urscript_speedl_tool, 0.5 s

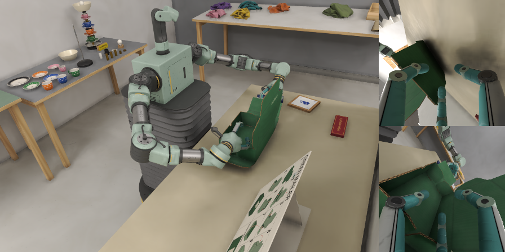R 161 772 1008, 49 21 85, 81 -46 -35, 58, tips 0 -38 146, 32 19 146, -32 18 146. L 360 826 1309, -45 51 -73, 26 86 43, 58, tips 0 37 147, 33 -19 147, -32 -18 147. Base. Camera 878, -5 58 82, 100 8 0

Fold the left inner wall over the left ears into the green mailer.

speedl(in_tool([0.000, 0.000, 0.000, 0.00, 0.00, 0.00]), a=5) # right
rq_move(145) # right
set_thumb([0.000, 0.000, 0.000]) # right
set_index([0.000, 0.000, 0.000]) # right
set_middle([0.000, 0.000, 0.000]) # right
speedl(in_tool([0.001, -0.107, 0.050, 0.38, 0.01, 0.00]), a=5) # left
rq_move(149) # left
set_thumb([0.000, 0.000, 0.000]) # left
set_index([0.000, 0.000, 0.000]) # left
set_middle([0.000, 0.000, 0.000]) # left
set_base([0.000, 0.000, 0.000])
